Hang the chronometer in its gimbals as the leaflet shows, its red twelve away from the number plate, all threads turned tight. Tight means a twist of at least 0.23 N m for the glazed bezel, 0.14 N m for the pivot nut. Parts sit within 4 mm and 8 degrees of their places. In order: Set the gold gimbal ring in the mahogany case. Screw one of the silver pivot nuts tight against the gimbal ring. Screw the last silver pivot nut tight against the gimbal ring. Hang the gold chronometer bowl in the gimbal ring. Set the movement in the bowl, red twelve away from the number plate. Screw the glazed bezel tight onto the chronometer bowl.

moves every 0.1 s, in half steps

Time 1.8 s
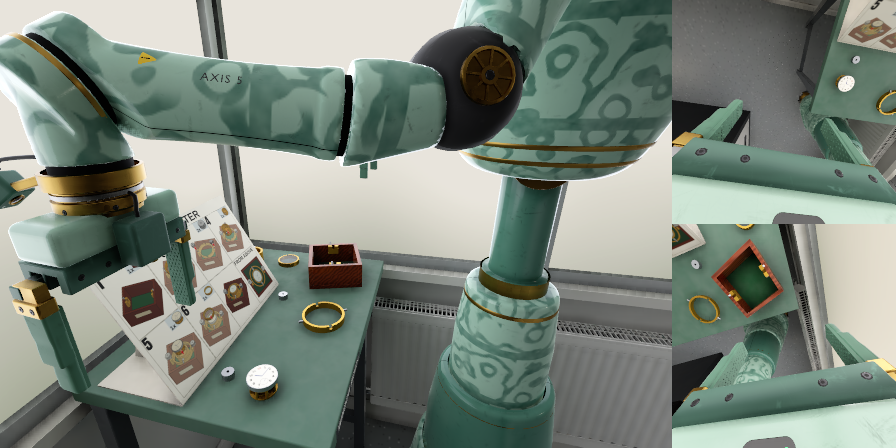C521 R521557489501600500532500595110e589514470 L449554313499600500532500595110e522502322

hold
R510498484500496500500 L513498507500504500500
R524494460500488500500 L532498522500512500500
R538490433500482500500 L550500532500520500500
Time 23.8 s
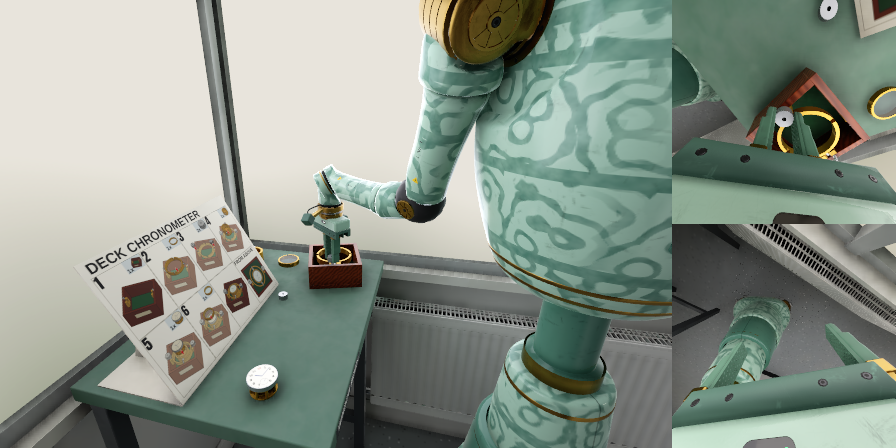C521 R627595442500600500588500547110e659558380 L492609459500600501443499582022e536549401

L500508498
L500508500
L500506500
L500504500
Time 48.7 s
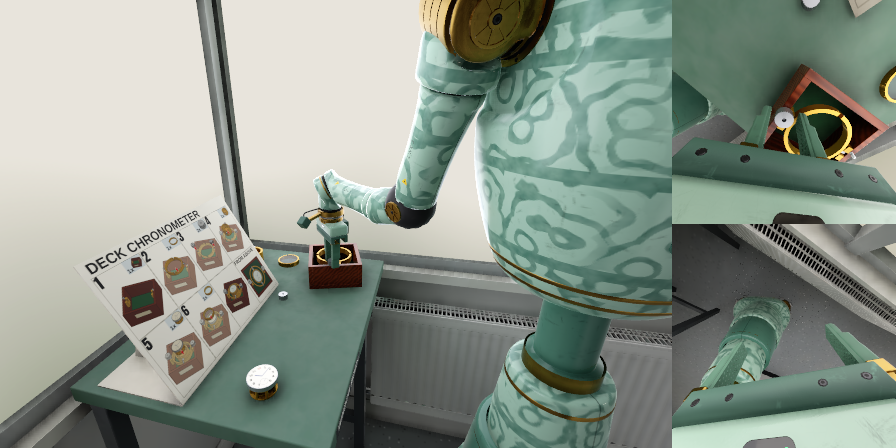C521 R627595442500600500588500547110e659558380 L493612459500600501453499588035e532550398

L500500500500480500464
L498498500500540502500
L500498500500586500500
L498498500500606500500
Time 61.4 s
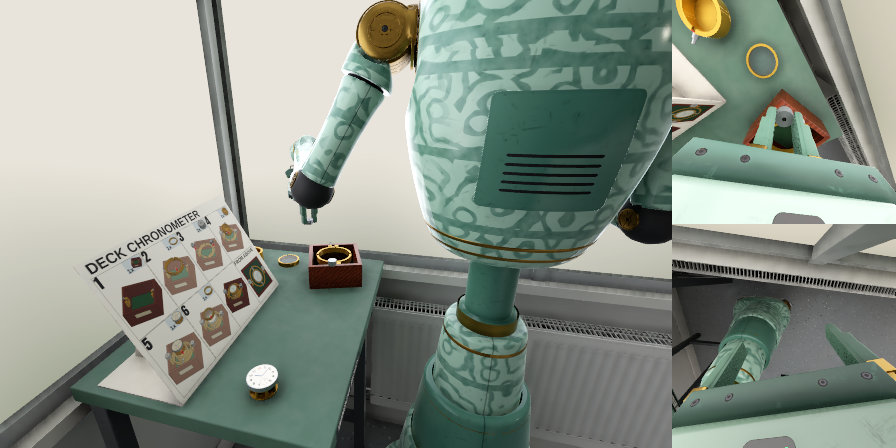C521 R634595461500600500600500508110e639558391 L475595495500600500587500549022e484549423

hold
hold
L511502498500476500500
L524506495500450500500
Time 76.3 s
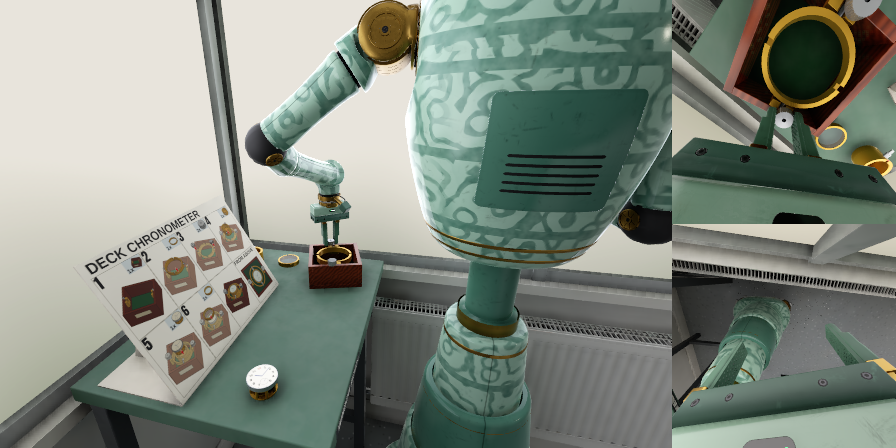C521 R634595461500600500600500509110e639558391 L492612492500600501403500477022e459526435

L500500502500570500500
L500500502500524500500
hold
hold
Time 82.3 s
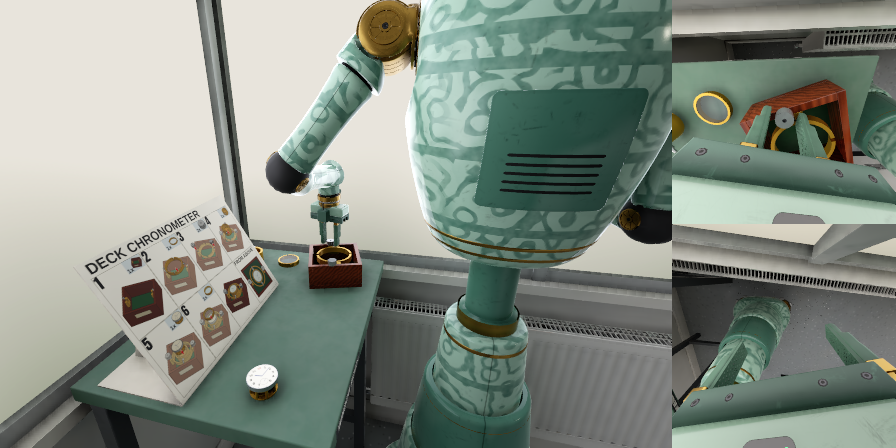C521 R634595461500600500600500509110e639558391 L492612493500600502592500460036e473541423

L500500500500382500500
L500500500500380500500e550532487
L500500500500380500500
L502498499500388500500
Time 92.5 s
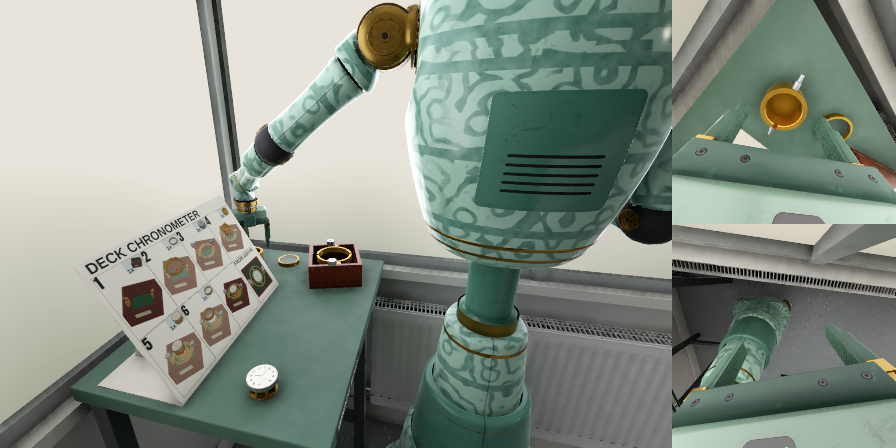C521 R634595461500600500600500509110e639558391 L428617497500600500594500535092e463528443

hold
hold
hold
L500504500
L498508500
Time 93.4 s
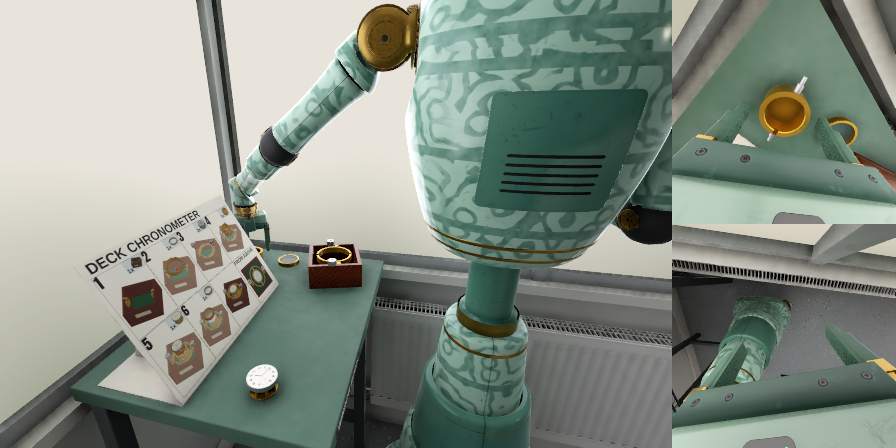C521 R634595461500600500600500509110e639558391 L428621497501600501594499534092e465530446

hold
L500500500500500500500
hold
hold
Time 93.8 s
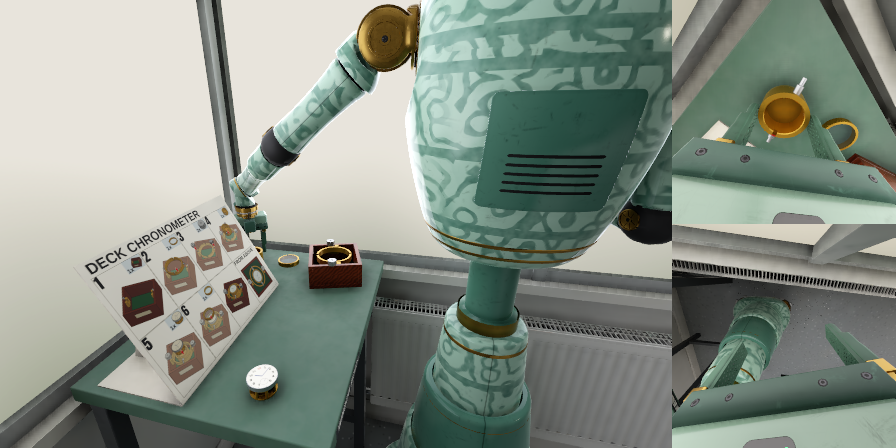C521 R634595461500600500600500509110e639558391 L428621497500600501594500534067e466530446

hold
L502474500500514500500
L506446499500528500500
L526422494500544500500
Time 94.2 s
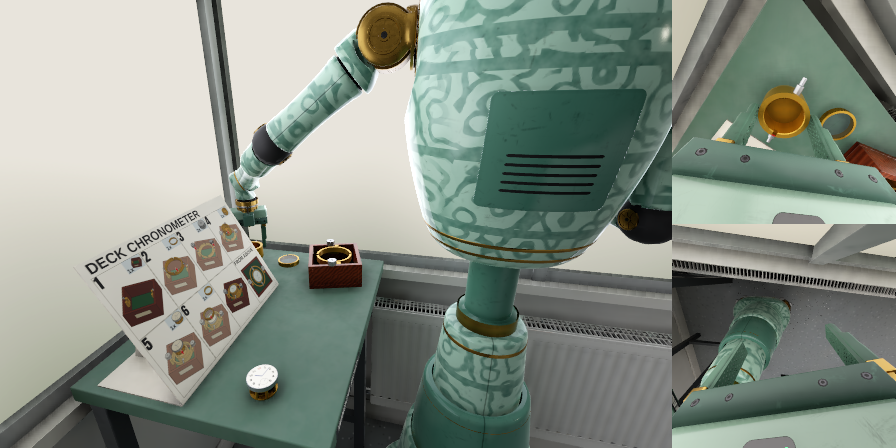C521 R634595461500600500600500509110e639558391 L429614497500600501598500521067e462528441

L555412484500558498500
L584424475500566498500
L602444471499568498500e474462438
L610462469499568498500
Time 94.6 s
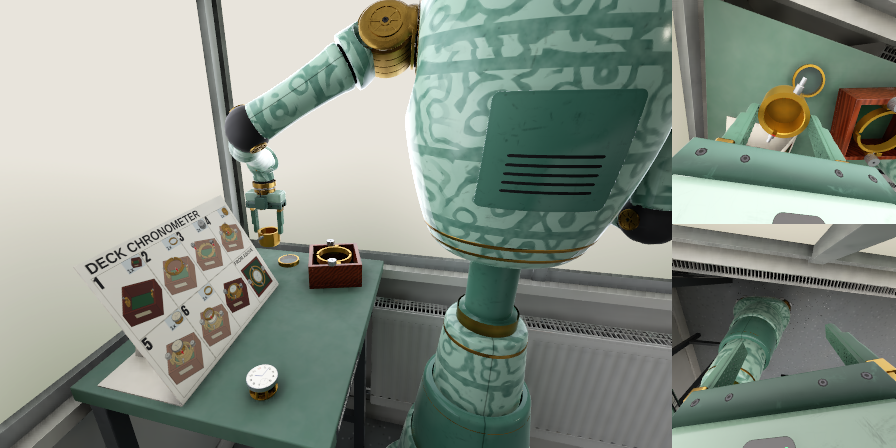C521 R634595461500600500600500508110e639558391 L447600491500600501596500473067e453518425

L612472469499566498500
L615480468498568500500
L615482468500568498500
L615482468500566498500
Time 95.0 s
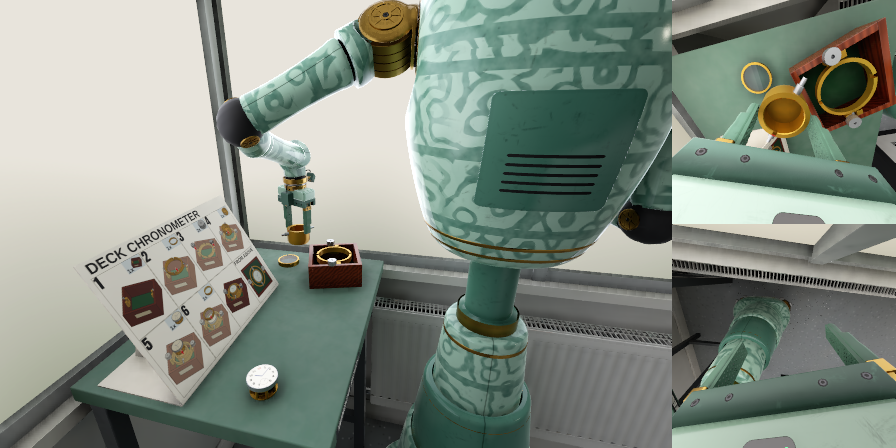C521 R634595461500600500600500509110e639558391 L471597484500600501572501431067e451515419

L613484465499566498500e502504500
L604488469499560498500
L592494475500552498500
L564502482500540500500
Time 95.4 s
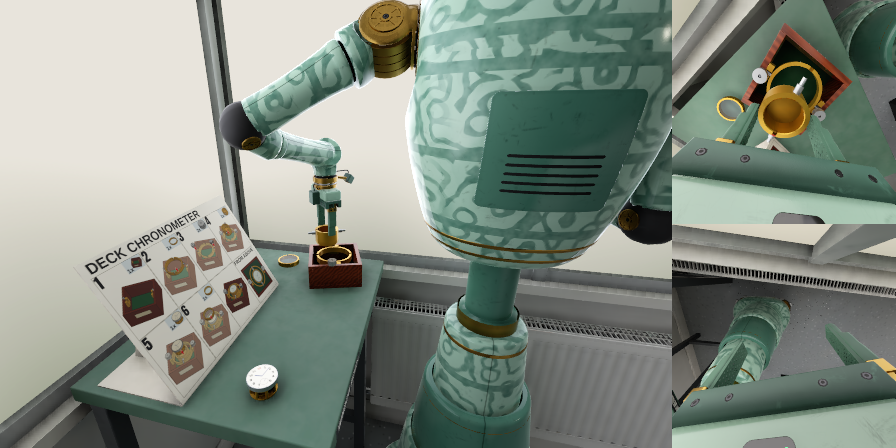C521 R634595461500600500600500509110e639558391 L491595477500600500538500407067e452516420

L540510489500526500500
L518512494500512498500
L507512497500504498500
L500508498
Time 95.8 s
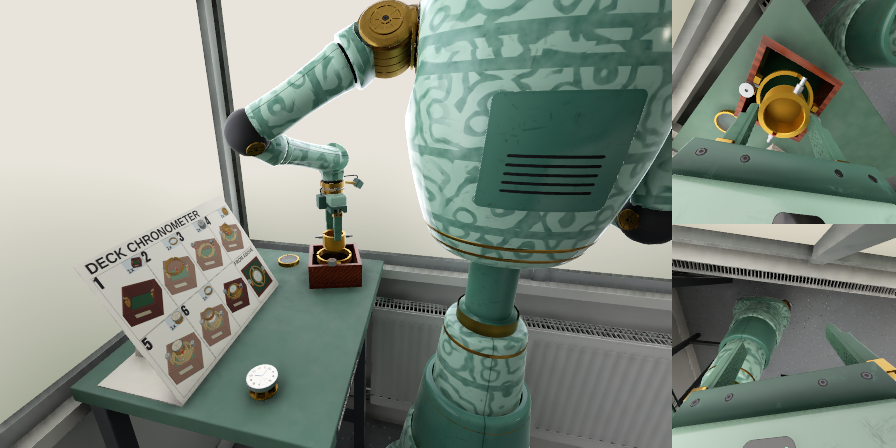C521 R634595461500600500600500509110e639558391 L495599476500600500529500404067e454519421

L500504500
hold
L502500500
hold
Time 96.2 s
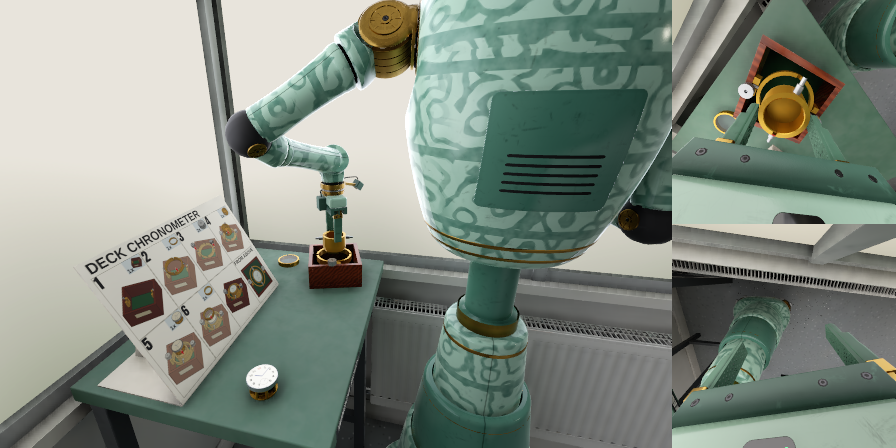C521 R634595461500600500600500509110e639558391 L495600476500600500530500404067e454520421

hold
hold
L499506498
L499516496502502500500
L499528496
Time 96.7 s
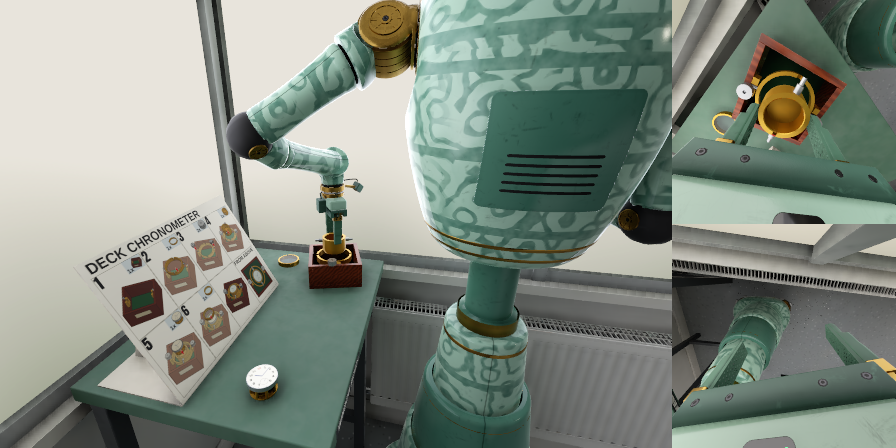C521 R634595461500600500600500509110e639558391 L494602476500600501529501404067e455521420

L501536496
L500536498e520528492
L500528500
L500520500
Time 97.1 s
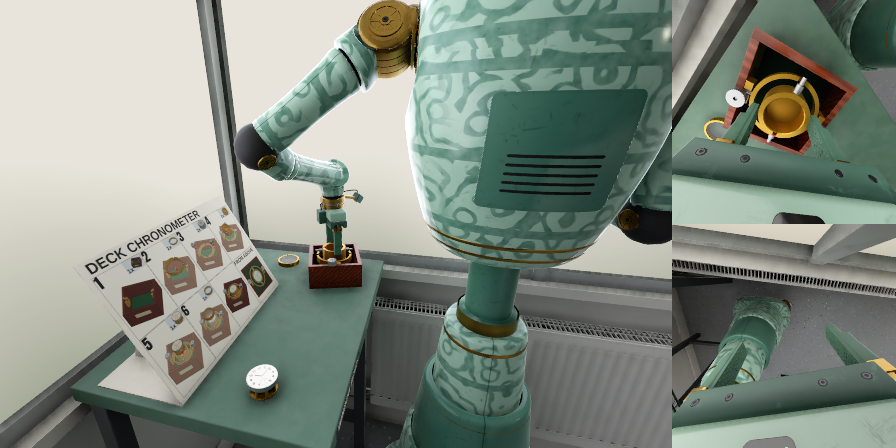C521 R634595461500600500600500509110e639558391 L494610476500600501529501404067e459527418

L500514498
L500512498
L500510500
L500508500
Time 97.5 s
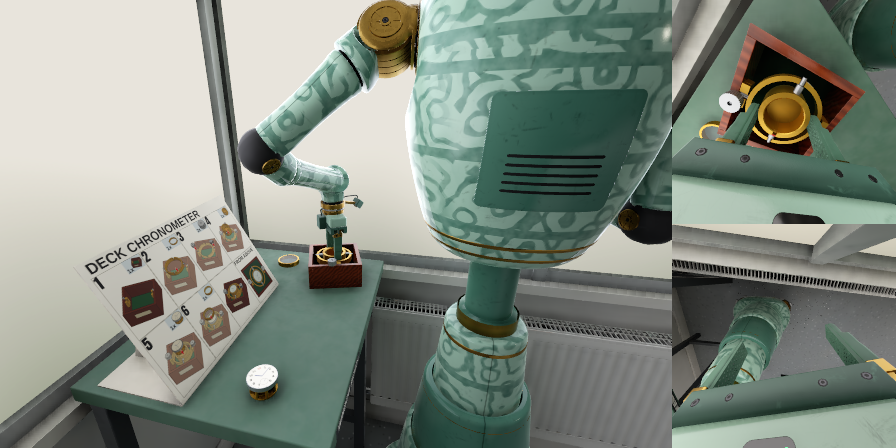C521 R634595461500600500600500509110e639558391 L494613476500600501529501404067e460529418

L502504500
hold
hold
L500502500500500500510
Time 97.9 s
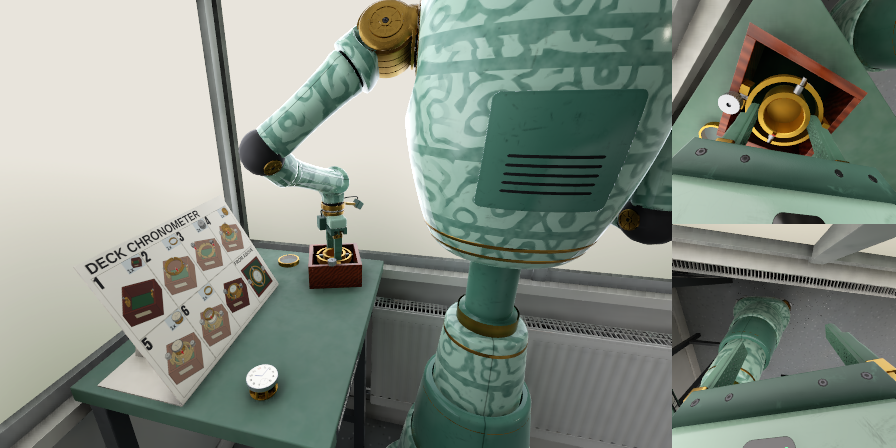C521 R634595461500600500600500509110e639558391 L494614476500600501529501404067e461529418

hold
hold
L500500500500500500497
hold
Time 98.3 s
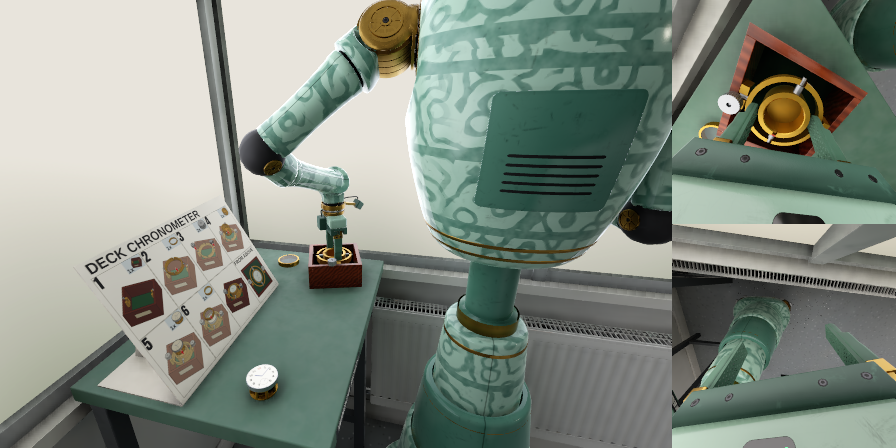C521 R634595461500600500600500509110e639558391 L494614476500600501529501404068e461529418

L500502500
hold
hold
hold
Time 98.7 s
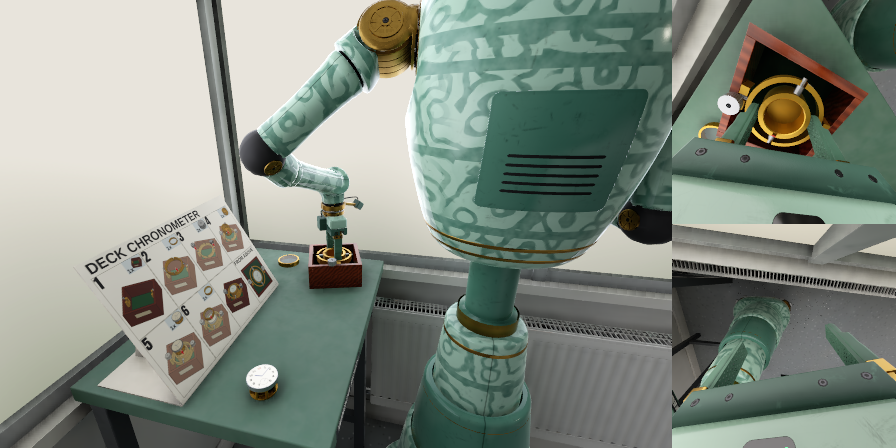C521 R634595461500600500600500509110e639558391 L494614476500600501529501404068e461529418

L500476500500496500500
L499454496500490500513
L492446471500480500500
L483452441498468500500e473450450
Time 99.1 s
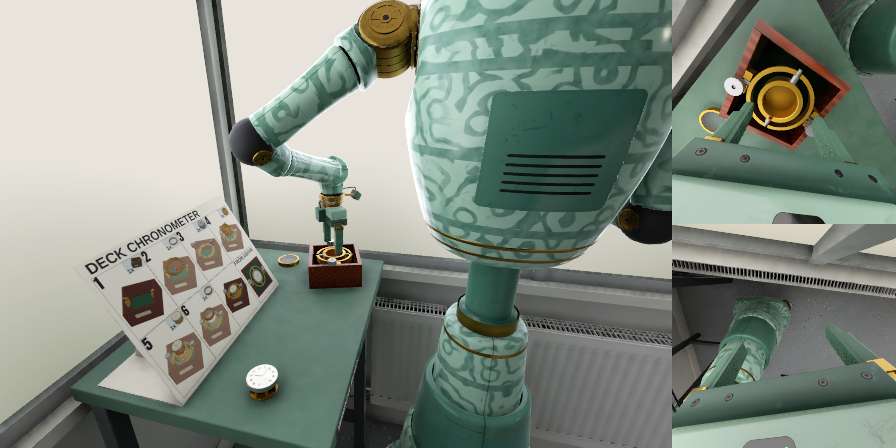C521 R634595461500600500600500509110e639558391 L493605472500600501539501408081e457524417

L474470412498460500500e484450420
L469490390500456500500e500452395
L466506383500456500500e517458385
L466512385500456502500e531462386
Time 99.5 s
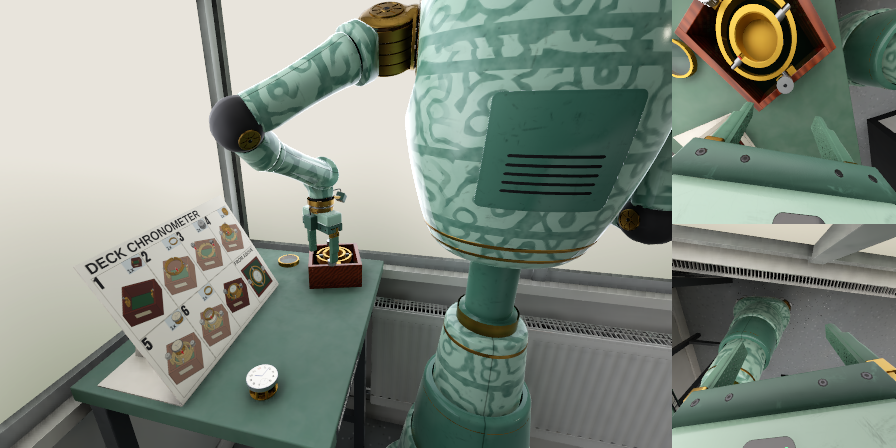C521 R634595461500600500600500509110e639558391 L487604450501600501566500425081e456513396

L467512396500458502500e548470386
L471512407500464502500e591502376
L472512409500464502500e642528367
L471514397498460500500e672532381
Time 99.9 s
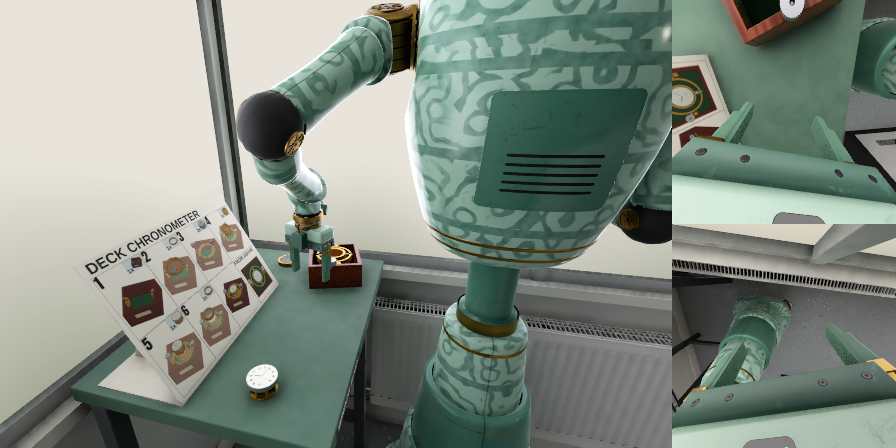C521 R634595461500600500600500509110e639558391 L480606429500600501585500447081e475512370

L470516384498458500500e672522409
L469516382500456502500e650510441
L468516383500454502500e617502464
L468516383500454502500e589500480
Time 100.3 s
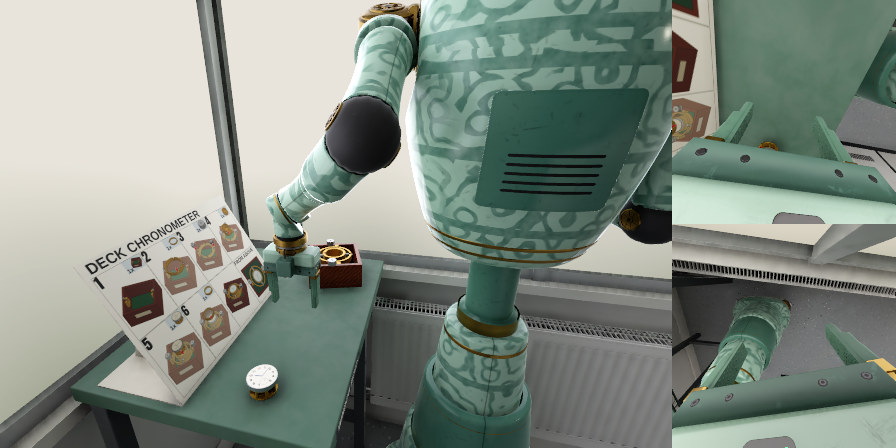C521 R634595461500600500600500509110e639558391 L472610404500600501597500478081e505515355

L468516385500454502500e566500489
L466516385500454502500e556508499
L467516389498456500500e542514504
L472518401498462500500e530524511
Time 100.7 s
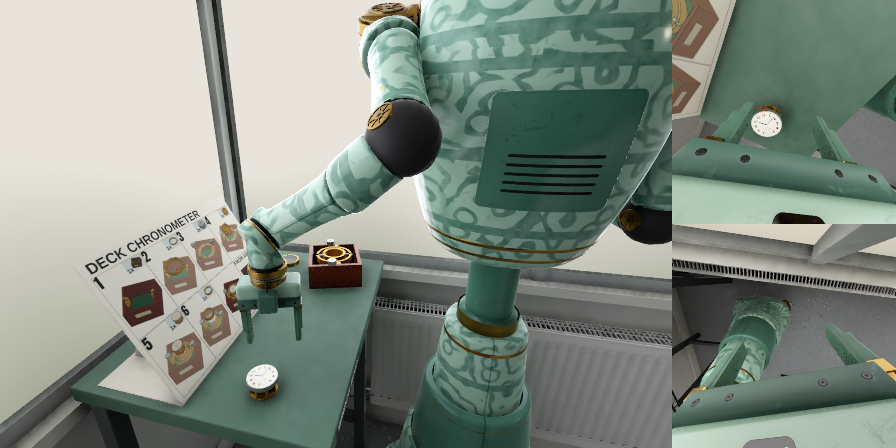C521 R634595461500600500600500509110e639558391 L465614380500600500599500511081e517516354

L478520419500468500500e518524512
L486522445500476502500
L490522471500486502500
L494516490498494500500
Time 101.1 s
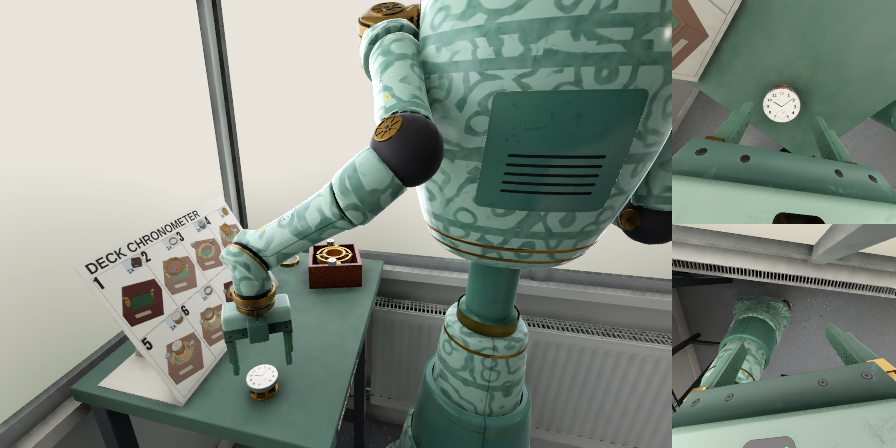C521 R634595461500600500600500509110e639558391 L462618369500600500597500526081e519520356

L498512500
hold
L500502500500500502500
hold
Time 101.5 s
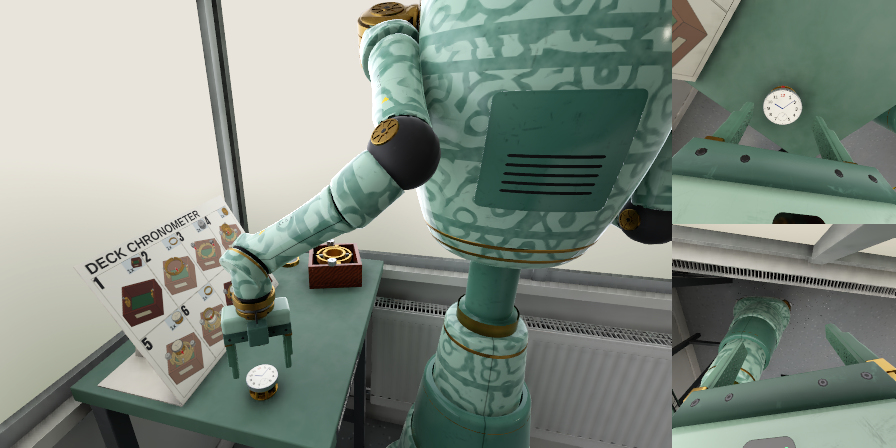C521 R634595461500600500600500509110e639558391 L462620370500600500596500526081e518521357

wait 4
L500500500
hold
L500500502
hold
hold
L496506501
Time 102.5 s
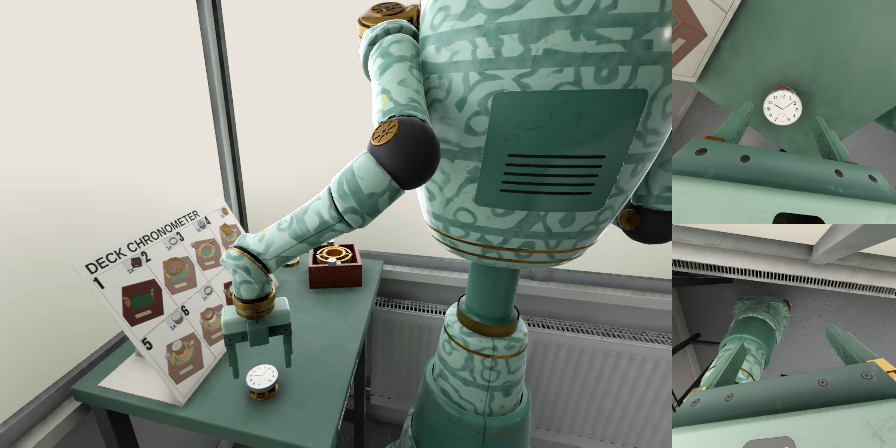C521 R634595461500600500600500509110e639558391 L462620370500600500597500526081e518521357

L493512503502500499500
L495518503
L498520501
L500516500
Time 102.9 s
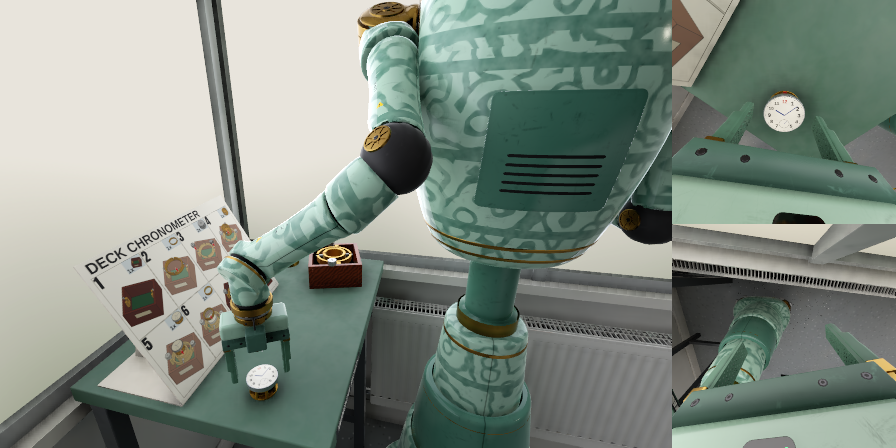C521 R634595461500600500600500509110e639558391 L461623370500600501597499526081e516523358

L502510499
L502508500
L500506500500500500462
hold
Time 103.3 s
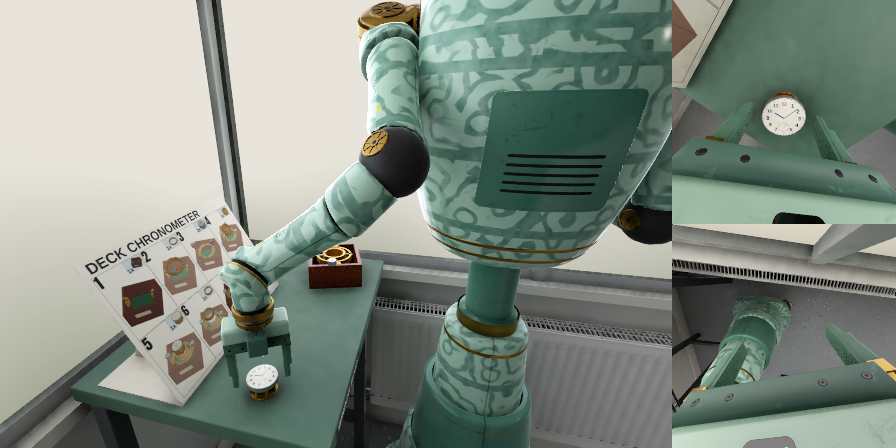C521 R634595461500600500600500509110e639558391 L461625370500600501597499526081e516524359

hold
hold
L500500500
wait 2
L501480506500494500500
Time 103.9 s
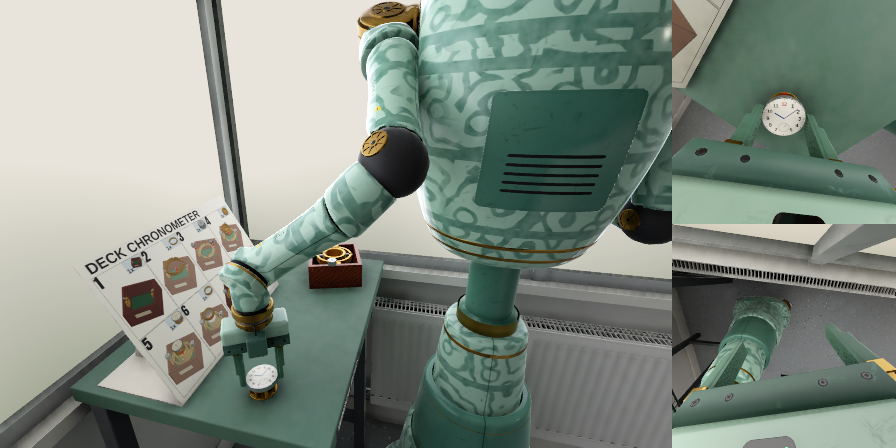C521 R634595461500600500600500509110e639558391 L461625370501600501596499527056e516524359

L504460517500488500500
L515454549500480500500
L526458582500474500500e529502501
L531464602500470500500e526516510
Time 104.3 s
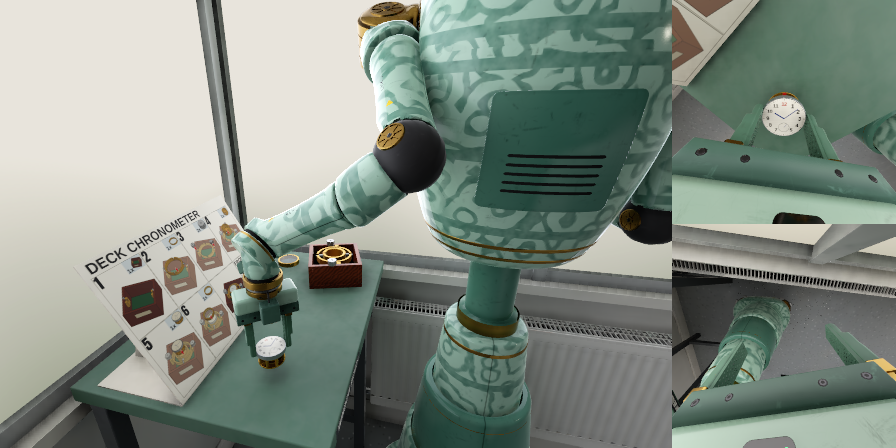C521 R634595461500600500600500509110e639558391 L465616383500600500591500542056e520522357

L533468611500468500500e521524515
L533472611500468498500
L533472611500468498500e496524518
L533472613500468500500e487524520
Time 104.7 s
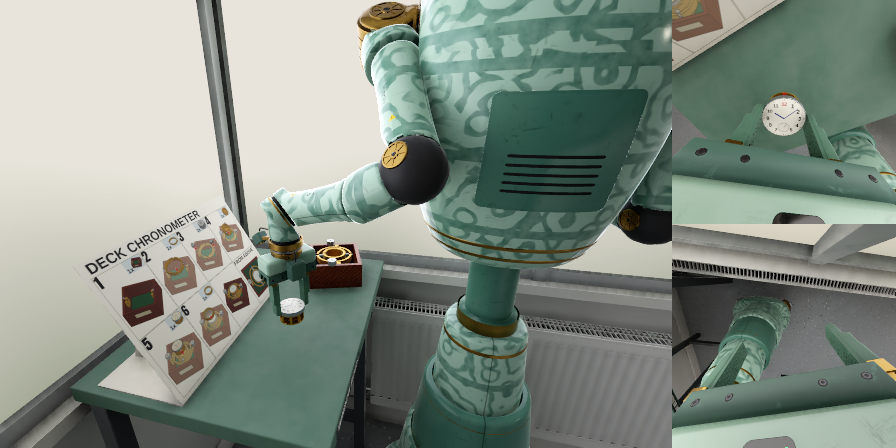C521 R634595461500600500600500509110e639558391 L472609406500600500578500562056e523527361

L533472613500468500500
L535472613502466500500
L535470613502466500500e476546542
L535470613500468500500e470548550
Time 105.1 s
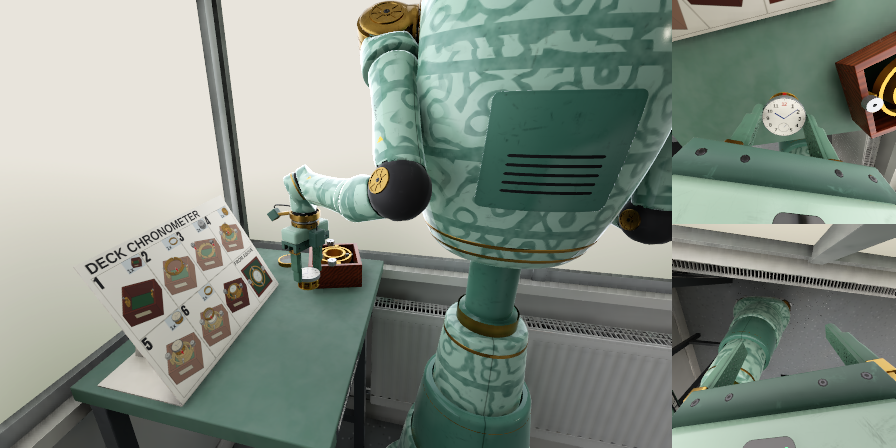C521 R634595461500600500600500509110e639558391 L480603430499600500561500580056e520536369

L533472611500468498500e483558570
L533472611500466498500e500564588
L535472611500466500500e493558591
L535472613500468500500e486550595
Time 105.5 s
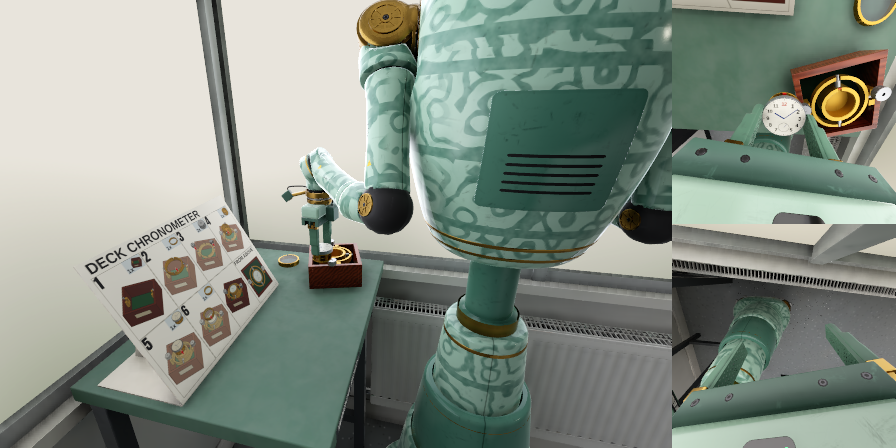C521 R634595461500600500600500509110e639558391 L487597454500600500539500592056e518548386

L533478611500468500500
L530494600500470500500
L527508587502474500500
L520520556502482500500
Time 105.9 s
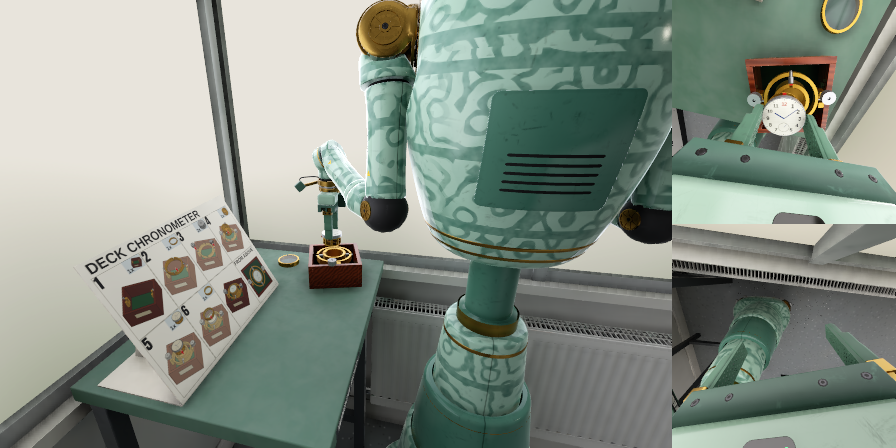C521 R634595461500600500600500509110e639558391 L494597475500600500520500598056e521556407

L510528525502488500500
L501524504
L499516498
L500510498500500500500
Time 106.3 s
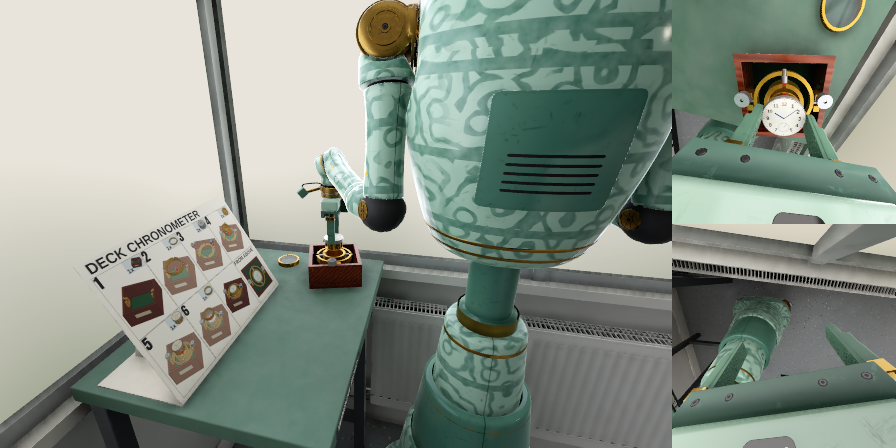C521 R634595461500600500600500509110e639558391 L494602476500600501516499599056e520557409

L502506500
L500504500
hold
hold
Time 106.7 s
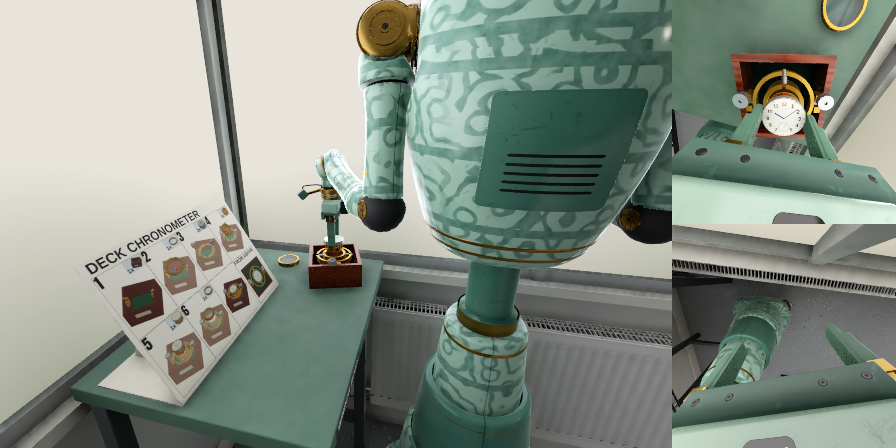C521 R634595461500600500600500509110e639558391 L494603476500600500516500599056e519556408

L500498498
hold
hold
L500502498
L500506498
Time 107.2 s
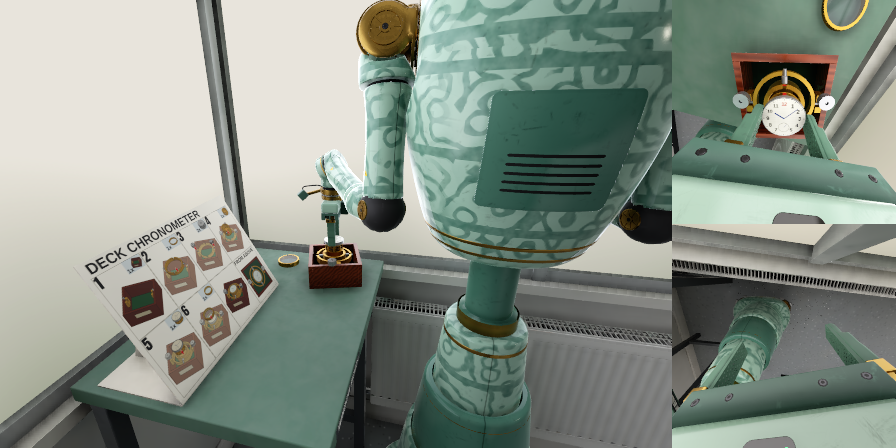C521 R634595461500600500600500509110e639558391 L494603476500600500516500599056e519556408

L500508498502498500500
L500510500
L500512500
L500512500
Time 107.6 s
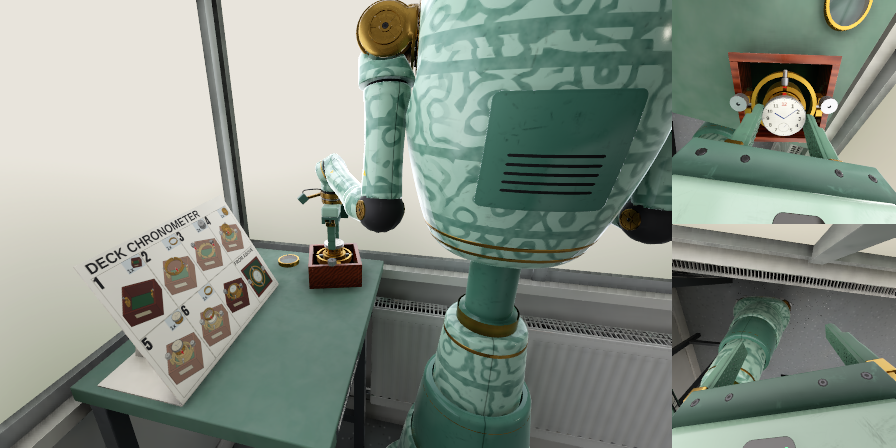C521 R634595461500600500600500509110e639558391 L494606476500600501515499599056e518556407

L500514500
L500514500
L500514500
L500512498
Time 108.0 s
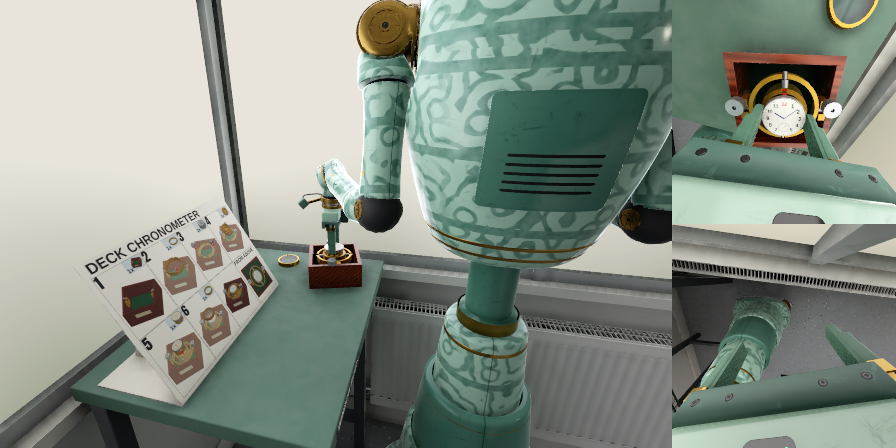C521 R634595461500600500600500509110e639558391 L494609476500600501515499599056e517556406

L500510498
L500508500
L500506500
L502504500
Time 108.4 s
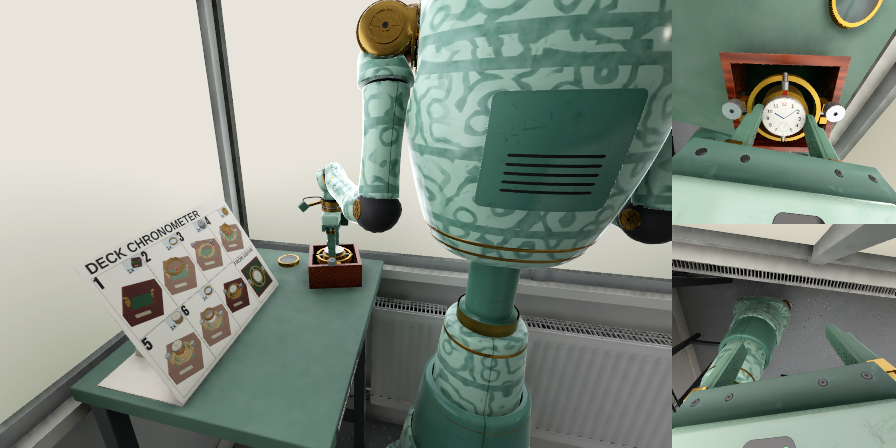C521 R634595461500600500600500509110e639558391 L494611476500600501515499599056e517556406

L502502500
hold
hold
L500500498500500500514
hold
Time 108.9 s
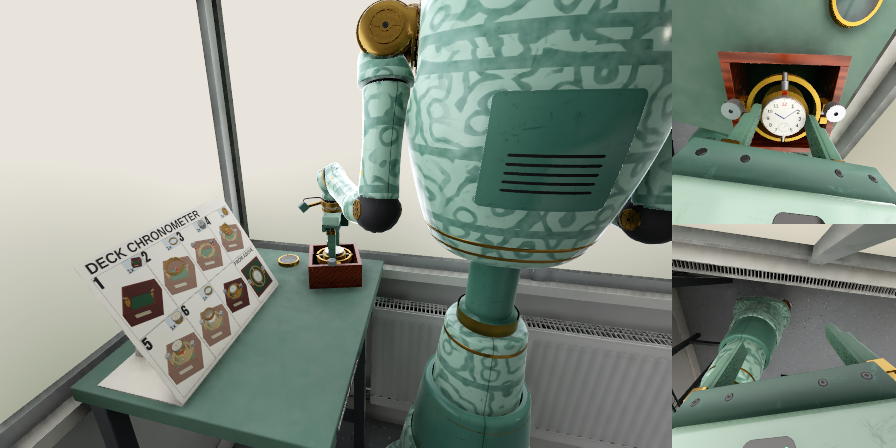C521 R634595461500600500600500509110e639558391 L494612476500600501515499599070e517556406

hold
hold
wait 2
L498478501500498500500e497502503
L488460505500496500522
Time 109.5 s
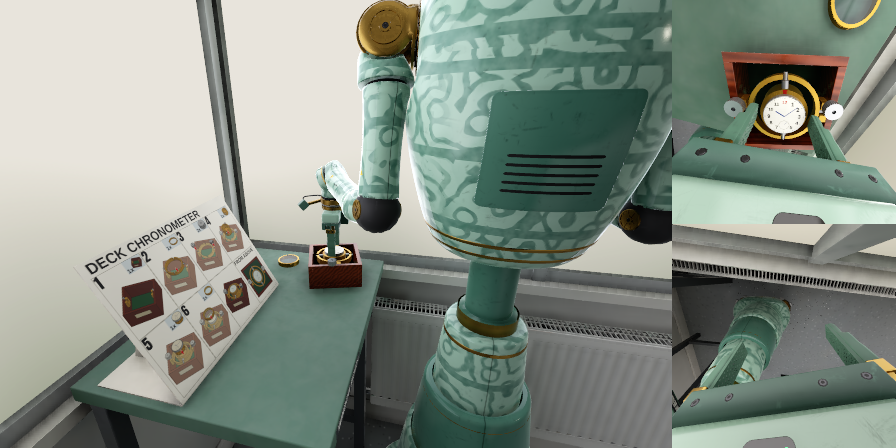C521 R634595461500600500600500509110e639558391 L494608476500600501514499599070e517556406

L460466523500492500500
L428482543498488500500
L405496555498486500500
L395506559500486500500
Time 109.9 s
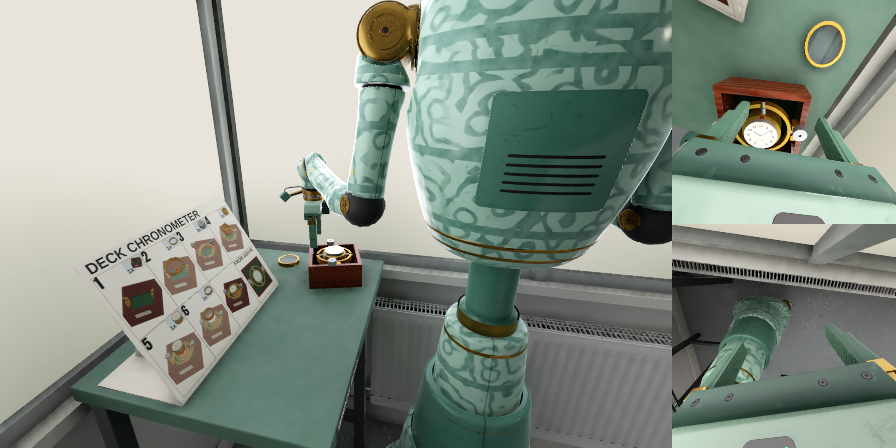C521 R634595461500600500600500509110e639558391 L478606486500600500505500600092e511557418

L396520558500484500500
L403536553500484500500
L422556543500486502500
L446568528501488502500
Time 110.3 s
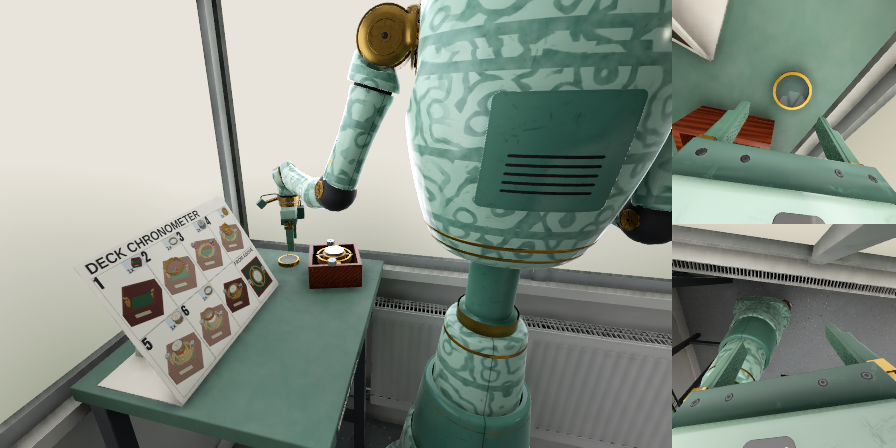C521 R634595461500600500600500509110e639558391 L460615496501600499494501600092e497554433

L472562514501492502500
L489546504501494502500
L498526501
L500516500
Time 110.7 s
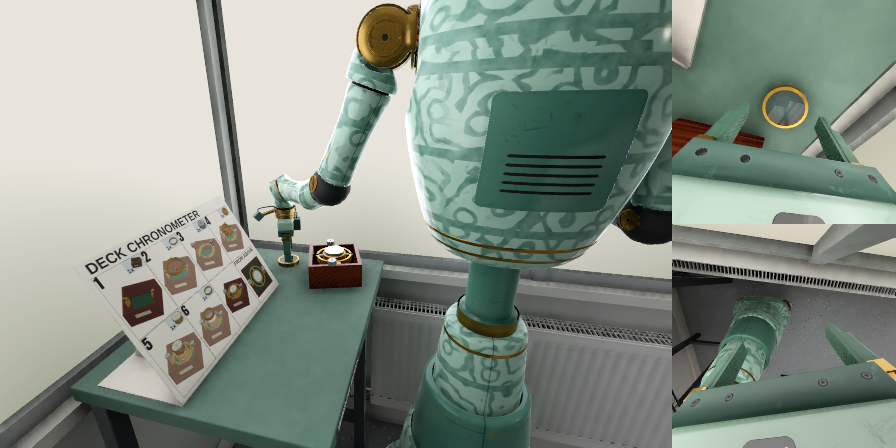C521 R634595461500600500600500509110e639558391 L457624498501600500491501600092e493552437

hold
L500504498
L500502498
hold
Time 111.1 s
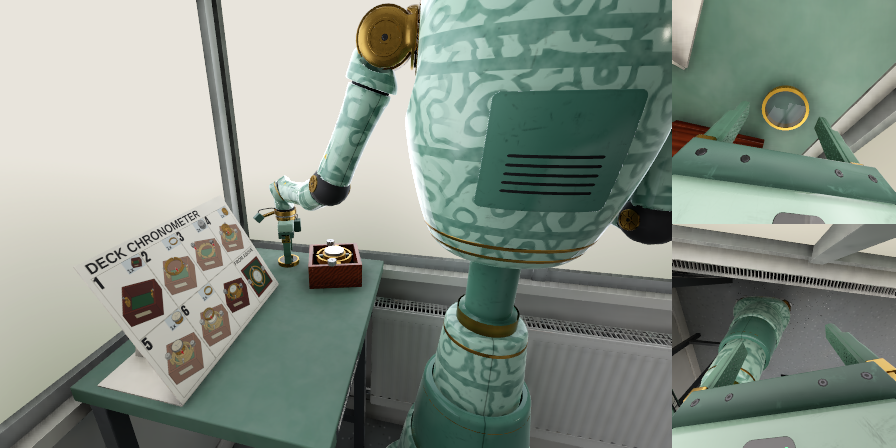C521 R634595461500600500600500509110e639558391 L457625497500600500491500600092e493552437

hold
L500504502502500500500
L498510501
L498520500
L498526500
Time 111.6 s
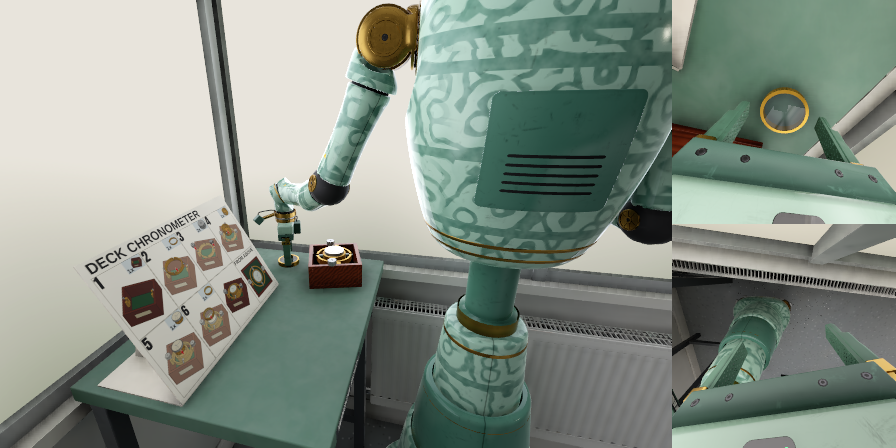C521 R634595461500600500600500509110e639558391 L457627498500600501491499600092e493551438

L500522500
L500510500502500500462
hold
L500500498500500500500
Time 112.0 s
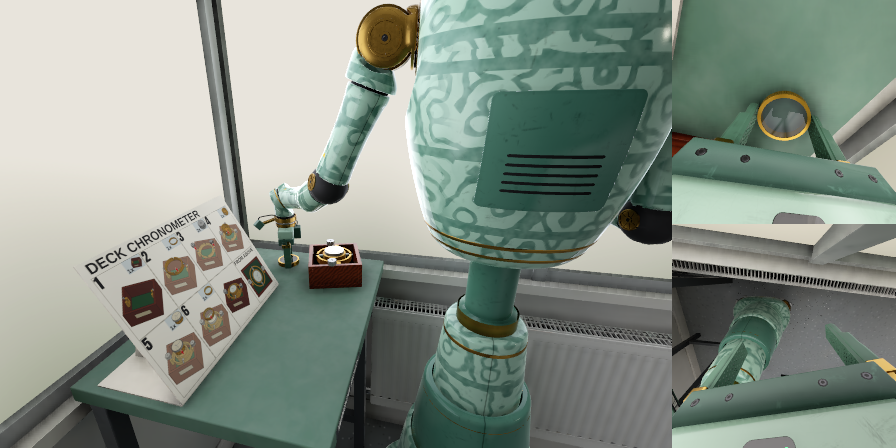C521 R634595461500600500600500509110e639558391 L457630498500600501491499600067e492551438

hold
hold
hold
Le488496497
Le479492493
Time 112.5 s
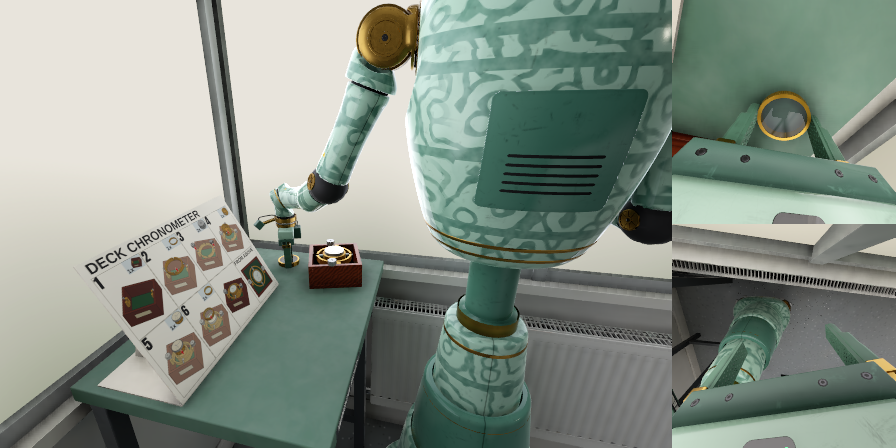C521 R634595461500600500600500509110e639558391 L457630498500600501491499600067e491551438

L500500500e476490490
L500486498e481494485
L500458498500496500500e491500477
L507426496500494500500e501504469
